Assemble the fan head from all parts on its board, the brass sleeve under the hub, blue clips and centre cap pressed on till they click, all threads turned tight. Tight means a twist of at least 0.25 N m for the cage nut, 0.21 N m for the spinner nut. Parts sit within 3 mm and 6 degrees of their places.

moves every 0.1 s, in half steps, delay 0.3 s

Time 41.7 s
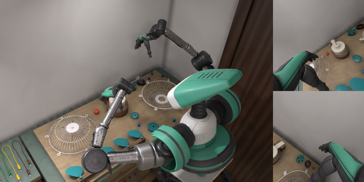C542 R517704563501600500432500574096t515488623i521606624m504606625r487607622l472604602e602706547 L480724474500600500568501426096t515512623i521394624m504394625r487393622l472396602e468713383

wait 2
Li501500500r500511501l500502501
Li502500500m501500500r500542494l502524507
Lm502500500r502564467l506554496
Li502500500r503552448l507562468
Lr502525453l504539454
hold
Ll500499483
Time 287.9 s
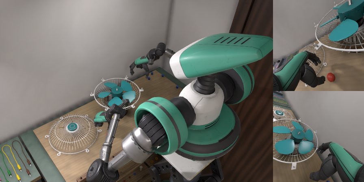C542 R516734547500600500406500533076t515501624i524592625m506592625r490540566l479539560e614710513 L466768473500600501586500448044t515483625i524424626m506424625r490459566l479460559e477721373

R521500516 L506510497499492499500
R506498506500498500500
L500500500
hold
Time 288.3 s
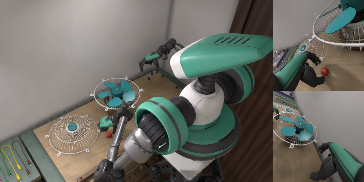C542 R530734557500600500402500519076t515501624i524592625m506592625r490540566l479539560e623706514 L472775471500600500593500464044t515483625i524424626m506424625r490459566l479460559e482726376

L500500500
L500504500
L500508500
L501510501
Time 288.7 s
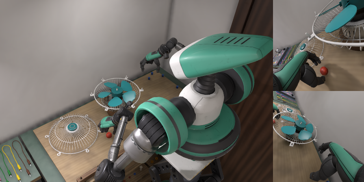C542 R530734558500600500402500518076t515501624i524592625m506592625r490540566l479539560e624706514 L472775471500600500594500465044t515483625i524424626m506424625r490459566l479460559e483726377

L501510501
L500510500
L500510500
L500510500
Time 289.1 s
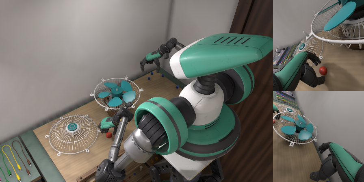C542 R530734558500600500402500518076t515501624i524592625m506592625r490540566l479539560e624706514 L472777471500600499594500465044t515483625i524424626m506424625r490459566l479460559e483726377

L500510500
L500510500
L501510499
L501510499
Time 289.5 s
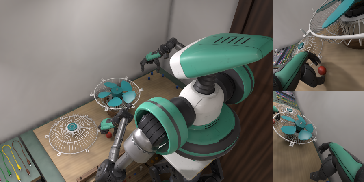C542 R530734558500600500402500518076t515501624i524592625m506592625r490540566l479539560e624706514 L472779471500600500594500465044t515483625i524424626m506424625r490459566l479460559e484727377

L500510500
L500510500
L500510500
L500510500
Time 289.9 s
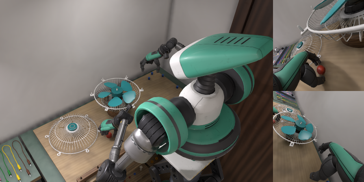C542 R530734558500600500402500518076t515501624i524592625m506592625r490540566l479539560e624706514 L472781471500600500594500465044t515483625i524424626m506424625r490459566l479460559e484727377

L500508500
L501500499
hold
hold
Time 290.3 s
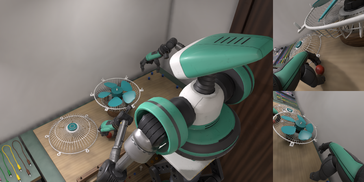C542 R530734558500600500402500518076t515501624i524592625m506592625r490540566l479539560e624706514 L472783471500600500594500465044t515483625i523424625m506424625r490459566l479460559e485727377

hold
L500500500
hold
Lt500496500i500503500m500503500
L500498500t500494500i500505500m500505500
hold
L500498500t500495500i500505500m500505500
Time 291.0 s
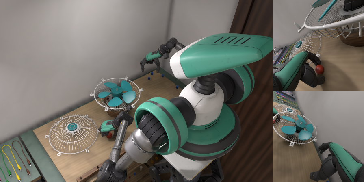C542 R530734558500600500402500518076t515501624i524592625m506592625r490540566l479539560e624706514 L472783471500600500594500465044t515483625i524424625m506424625r490459566l479460559e485727377

Lt500495500i500505500m500505500
Li500505500m500505500
Lt500495500i500506500m500505500
Lt500500499i500506500m500500499
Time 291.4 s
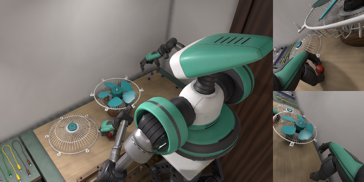C542 R530734558500600500402500518076t515501624i524592625m506592625r490540566l479539560e624706514 L472783471500600500594500465032t515477625i524430626m506430625r490459566l479460559e485727377

Lt500495499i500502499m500502499
Lt501488497i499503498m500504498r500500497l500500498
Lt502480495i499506498m500508498
Li499508498r500500497l501500497
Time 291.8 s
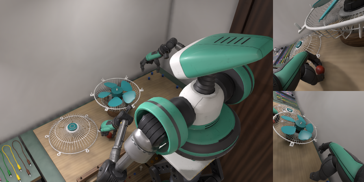C542 R530734558500600500402500518076t515501624i524592625m506592625r490540566l479539560e624706514 L472783471500600500594500465027t515476625i524435626m506433625r490459566l479460559e485727377

Lr500500497
L500496500t501484496m499509497r500500497l501499498
L500478500500498500500r500500497l500500498
L500454500500496500500r500500497l500500498
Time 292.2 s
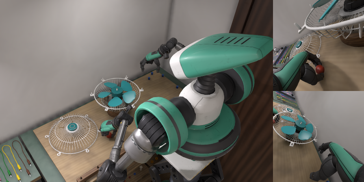C542 R530734558500600500402500518076t515501624i524592625m506592625r490540566l479539560e624706514 L472783471500600500594500465024t515473624i524434625m507432625r490459563l479460557e485727377

L500428500500492500500
L500410500500486500500r500499497l500499498
L500400500500484500500
L499396501500484500500e487494533
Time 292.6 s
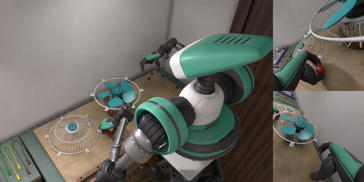C542 R530734558500600500402500518076t515501624i524592625m506592625r490540566l479539560e624706514 L472776471500600500594500467024t515473624i524434625m506433625r490460560l479460554e484727377

L500396503500484500500r499499498l500499498e486492542
L501400507500484500500e494496551
L501422516499488501500e534518557
L504444527501492501500e606550566
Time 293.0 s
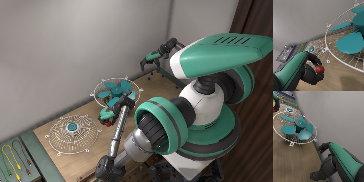C542 R530734558500600500402500518076t515501624i524592625m506592625r490540566l479539560e624706514 L472755471500600500598500478024t515473624i524434625m506433625r490459558l479459552e483726381

L504462521500492500500e633552568
L504468516499490501500e605528562
L504468524497488503500e575506566
L508470554499486501500e561488586
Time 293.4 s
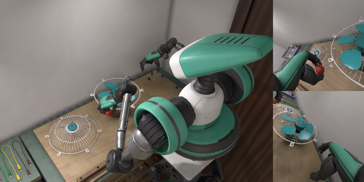C542 R530734558500600500402500518076t515501624i524592625m506592625r490540566l479539560e624706514 L473740475501600501599500486024t515473624i524434625m506433625r490458556l478458551e491731393

L514474585500484500500e545472599
L517486602501482501500e523460596
L518494603500484503500e503452585
L520500602500484503500e489446579
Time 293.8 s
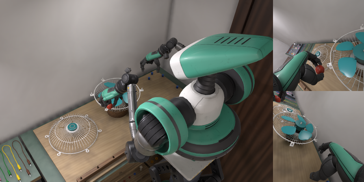C542 R530734558500600500402500518076t515501624i524592625m506592625r490540566l479539560e624706514 L474733483501600500600499495024t515473624i524434625m506433625r490458556l478458551e510733409

L518500600501484501500e479436575
L516500598503486500500e473428572
L513502589503486500500e476424566
L508512562501490499500e483444545
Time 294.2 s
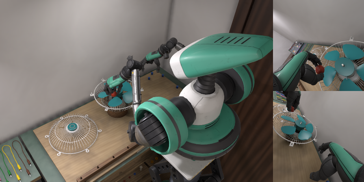C542 R530734558500600500402500518076t515501624i524592625m506592625r490540566l479539560e624706514 L479732505500600499600501508024t515473624i524434625m506433625r490458556l478458551e512723428

L504518535501494499500e489466523
L500512514
hold
hold
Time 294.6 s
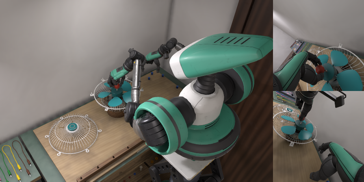C542 R530734558500600500402500518076t515501624i524592625m506592625r490540566l479539560e624706514 L481733521499600499599501516024t515473624i524434625m506433625r490458556l478458551e507708442

hold
hold
L500504500
L501508501e494500497
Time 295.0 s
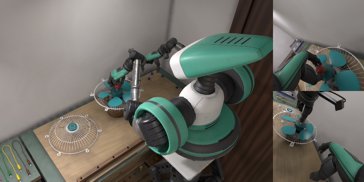C542 R530734558500600500402500518076t515501624i524592625m506592625r490540566l479539560e624706514 L481734522500600500599500517024t515473624i524434625m506433625r490458556l478458551e507706443

L501510501e490498499
L500510500e490498499
L500510500t502484496m500509496r500499500e492500497
L500510500e492500497
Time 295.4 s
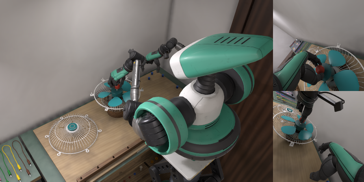C542 R530734558500600500402500518076t515501624i524592625m506592625r490540566l479539560e624706514 L481736523499600500599501517024t515473624i524434625m506433625r490458556l478458551e506706443

L500512500e492500497
L500510500e492498497
L501510499501500499500e493500499
L501510499e494500497
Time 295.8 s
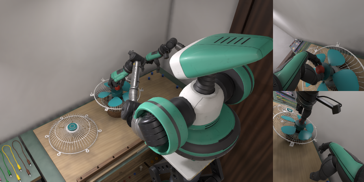C542 R530734558500600500402500518076t515501624i524592625m506592625r490540566l479539560e624706514 L481738523499600500599501517024t516473624i524434625m506433625r490458556l478458551e504706443

L501510499e496500499
L500498500e503500500
Le504502501
hold
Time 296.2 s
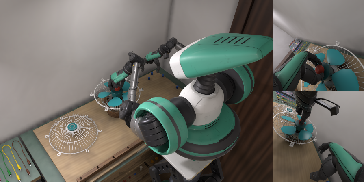C542 R530734558500600500402500518076t515501624i524592625m506592625r490540566l479539560e624706514 L481740523500600501599500517024t516473624i524434625m506433624r490457556l478458551e503706442

hold
hold
hold
L503500500500522500500e476510484
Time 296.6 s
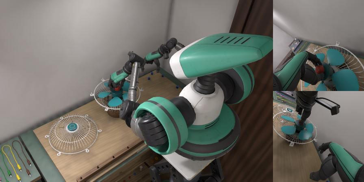C542 R530734558500600500402500518076t515501624i524592625m506592625r490540566l479539560e624706514 L481739523500600500599500517024t516473624i524434625m506433624r490457556l478458551e503706442

L503500500500548500500e445516465
L501500499500574500500t500486496m500508497e414512445
L501502499499592499500
L503502497499602499500i498507498e421514429
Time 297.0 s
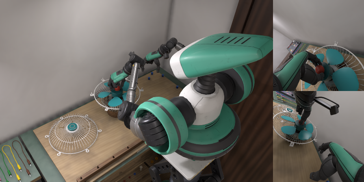C542 R530734558500600500402500518076t515501624i524592625m506592625r490540566l479539560e624706514 L481739523500600500600500506024t516473624i524434625m506433624r490457556l478458551e501707441

L503502497499604499500
L501502499499602499500t500487497
L501502499500602497500
L501502499500602497500
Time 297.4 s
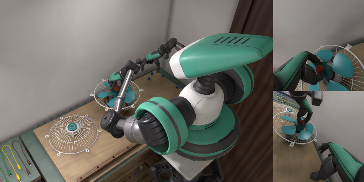C542 R530734558500600500402500518076t515501624i524592625m506592625r490540566l479539560e624706514 L481739523500600500581500442024t516473624i524434625m506433624r490457556l478458551e484710428

L500502497501602499500
L499504499501600499500
L497502500500600497500
L497502500499602499500
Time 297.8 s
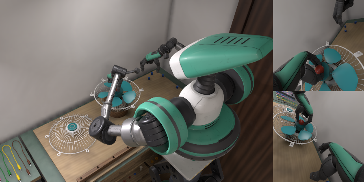C542 R530734558500600500402500518076t515501624i524592625m506592625r490540566l479539560e624706514 L482739523499600499519499402024t515473624i523434625m506433624r490457556l478458551e473709417

L497502500499602499500
L497502503500602497500
L497502503500600497500
L497502503500584500500t499486496i500506498m500506498
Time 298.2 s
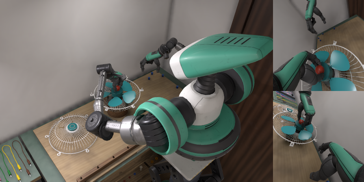C542 R530734558500600500402500518076t515501624i524592625m506592625r490540566l479539560e624706514 L481739522499600500447499415024t516473625i523434625m506433624r490457556l478458551e470703419

L499502501500562500500
L499500501500534500500
hold
hold
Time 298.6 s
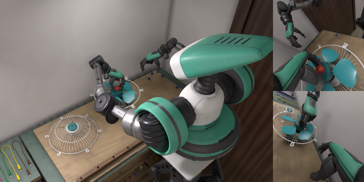C542 R530734558500600500402500518076t515501624i524592625m506592625r490540566l479539560e624706514 L481739523500600500406500465024t517473625i523434625m506434624r490457556l478458551e477692436

L500502500499500501500
Lt497486496
hold
Lt498490498i499505499m500505499
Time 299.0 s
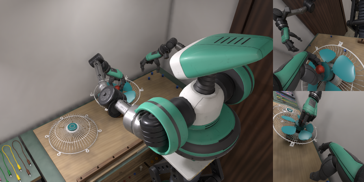C542 R530734558500600500402500518076t515501624i524592625m506592625r490540566l479539560e624706514 L481739522501600500403501475024t517473624i524434625m506433624r490457556l478458551e482687441

L499500501500496500500t500496500i500502500m500502500
L499500501500492500500t501500500i500499500m500499500
L500502500499478501500t501501500i500498500
L500502500499460501500t500502500i500498500m500498500
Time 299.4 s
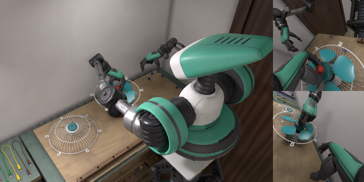C542 R530734558500600500402500518076t515501624i524592625m506592625r490540566l479539560e624706514 L481739522500600500403500475025t516474624i524434625m507433624r490457556l478458551e482687442

L500502500500434500500t500502500i500497500m500498500
L500502500500412500500t500503500m500497500e453556414
L503500497503400500500m500499500
L504498496503396500500i500499500m500499500r500501502l500501501
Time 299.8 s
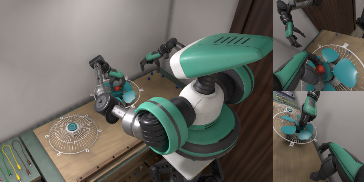C542 R530734558500600500402500518076t515501624i524592625m506592625r490540566l479539560e624706514 L481740523499600499411499454029t517476625i524432625m507431625r490457556l478458551e478692436

L504498499501396499500t499501499i500499500m500499500r500501504l501503503
L504498501501396499500i500498500l501502505
L503498503500396500500t499500500m500499501r500501506
L503498503500394500500l500500502
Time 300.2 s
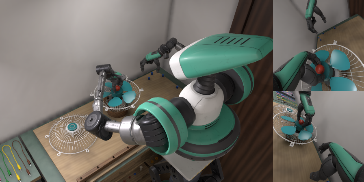C542 R530734558500600500402500518076t515501624i524592625m506592625r490540566l479539560e624706514 L481740522499600500465499406034t517478625i524429625m507429625r490458557l478459551e469702419

L503500503500394500500r500501505l500500502
L500498503501394501500r500500502
L499500501499394501500r500500502l500500502
L500500500499394501500
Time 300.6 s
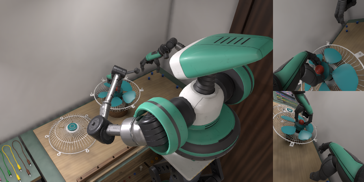C542 R530734558500600500402500518076t515501624i524592625m506592625r490540566l479539560e624706514 L481740523500600500540500408035t516479624i524428625m507428625r490459563l479461556e472707417

L500498500499394501500m500499500l500500502e569480578
L501498501497394500500e562454582
L501498501497396500500e552428583
L500500500497398500500l501500501e551412579
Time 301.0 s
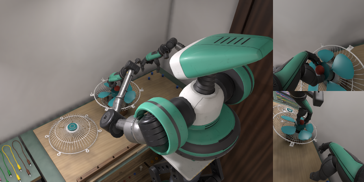C542 R530734558500600500402500518076t515501624i524592625m506592625r490540566l479539560e624706514 L481740523500600501593500462035t516478625i524428625m507428626r490459566l478461558e483709428

L499496499499412501500e554414568
L499494499499432501500
L499496499500460500500e542448531
hold
